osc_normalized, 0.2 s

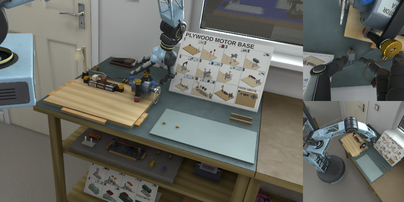R 694 379 59, -6 27 -96, -87 45 18, 32, tips 0 -29 176, 30 119 162, 0 26 178, -30 125 157. Base. Camera 206 -774 615, 33 81 -48, 94 -33 8

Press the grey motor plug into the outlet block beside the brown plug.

[0.001, -0.003, -0.071, -0.001, 0.001, 0.027, 0.58, 0.000, 0.000, 0.000, 0.000, 0.000, 0.000, 0.000, 0.000, 0.000, 0.000, 0.000, 0.000, 0.000, 0.000, 0.000]
